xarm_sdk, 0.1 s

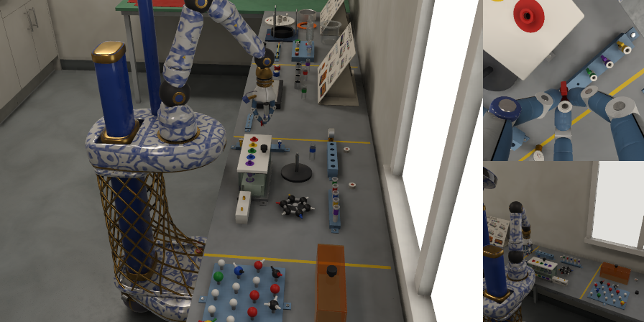R 370 127 179, 0 0 -100, -26 96 0, 8, tips 0 -11 146, 11 6 147, -11 6 146. Base. Camera 520 -1664 1173, -11 83 -55, 99 12 -1
arm.set_servo_cartesian([369.7, 127.5, 178.5, -179.9, 0.3, -164.7])
arm.set_gripper_position(48)
arm.move_thumb(0.0, -10.7, 146.1)
arm.move_index(11.1, 6.4, 146.5)
arm.move_middle(-11.0, 5.8, 146.0)
base.move(0.0, 0.0, 0.0)

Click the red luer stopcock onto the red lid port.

arm.set_servo_cartesian([358.1, 89.0, 225.3, -179.4, -0.2, -190.2])
arm.set_gripper_position(0)
arm.move_thumb(0.0, -0.9, 141.1)
arm.move_index(-2.3, -1.2, 138.4)
arm.move_middle(1.8, -0.8, 139.1)
base.move(0.1, 0.2, 0.0)
